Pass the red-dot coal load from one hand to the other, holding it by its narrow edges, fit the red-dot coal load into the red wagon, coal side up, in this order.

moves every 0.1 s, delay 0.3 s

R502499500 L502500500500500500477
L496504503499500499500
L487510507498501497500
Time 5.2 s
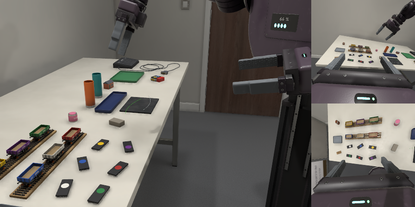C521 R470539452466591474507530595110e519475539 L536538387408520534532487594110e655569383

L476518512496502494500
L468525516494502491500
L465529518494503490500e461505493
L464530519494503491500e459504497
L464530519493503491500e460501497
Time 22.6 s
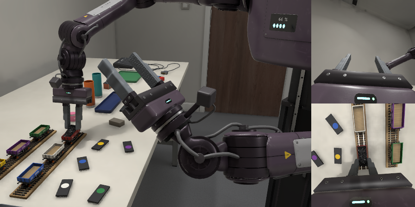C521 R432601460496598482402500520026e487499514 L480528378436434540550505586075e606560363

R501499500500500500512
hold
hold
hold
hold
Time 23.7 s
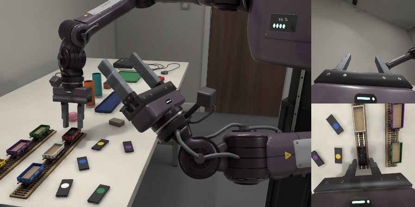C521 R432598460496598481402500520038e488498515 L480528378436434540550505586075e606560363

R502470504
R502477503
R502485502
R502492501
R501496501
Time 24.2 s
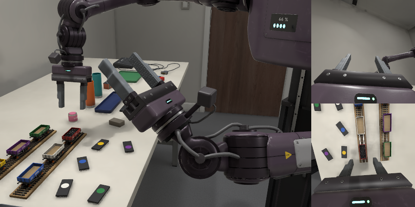C521 R432582461495598481402499520060e491497520 L480528378436434540550505586075e606560363

hold
hold
R502499500
hold
hold
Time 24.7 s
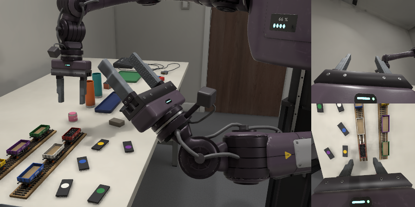C521 R432580462496598482402499520060e492497520 L480528378436434540550505586075e606560363

hold
hold
hold
hold
hold
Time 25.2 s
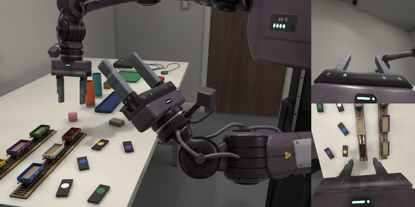C521 R432580462496598482402499520060e492497521 L480528378436434540550505586075e606560363

hold
hold
hold
hold
hold
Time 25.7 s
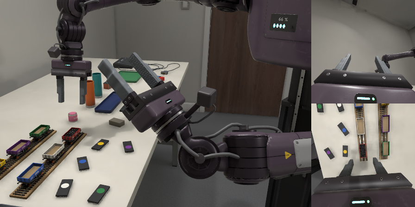C521 R432580462496598482402499520060e492497521 L480528378436434540550505586075e606560363

done
